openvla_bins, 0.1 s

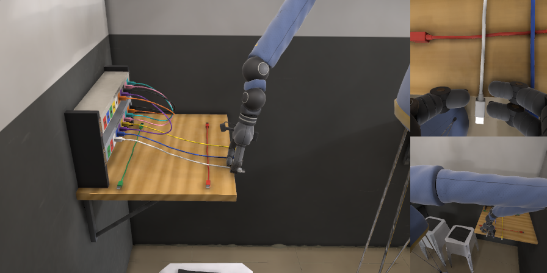R 98 114 1280, -24 91 34, 6 -33 94, 23, tips 0 -23 159, 15 22 160, -15 22 160. Base. Camera 1557, 1 -88 -47

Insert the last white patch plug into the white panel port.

128 129 128 128 128 128 38 128 128 128 128 128 128 128 128 128 128 128 128
